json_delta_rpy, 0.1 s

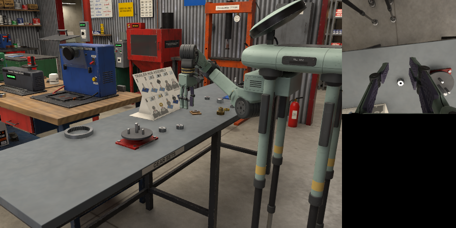R 461 197 1022, -1 0 -100, 12 99 0, 46. Base. Camera -277 1337 1379, 57 -77 -29, -81 -59 0

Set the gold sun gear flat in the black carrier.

{"arm": {"position": {"x": 14.3, "y": -18.1, "z": -7.4}, "rotation": {"roll": -0.2, "pitch": 0.0, "yaw": -0.7}}}
